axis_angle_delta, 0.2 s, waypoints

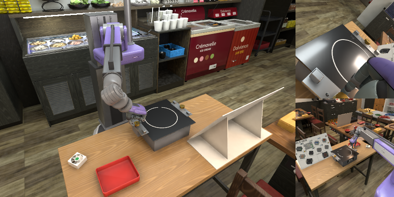R 698 -213 114, 1 -1 -100, -1 100 -1, 5, tips 15 29 122, 15 66 123, 7 32 69, -8 28 65, -16 31 56. Base. Camera 1265 -534 668, -70 47 -54, 56 83 0

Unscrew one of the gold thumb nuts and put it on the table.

position: 0.1 0.0 0.0; rotation: 0.01 0.05 1.00 22.2; gripper: 0.0; thumb: 0.1 1.3 -0.4; index: 0.2 -1.3 -0.3; middle: 0.0 0.0 0.0; ring: 0.0 0.0 -0.1; little: 0.0 0.0 0.1
